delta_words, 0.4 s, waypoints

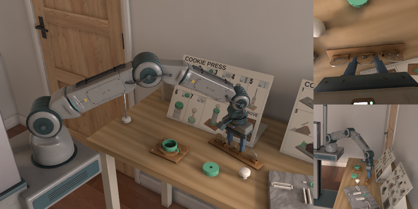R 292 847 1084, 7 100 7, -67 0 74, 48. Base. Camera 887, -1 52 86, 100 3 0

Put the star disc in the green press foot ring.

R left 3 up 21 tipaway 1 ccw 1 tipright 1 close 5 B500500500
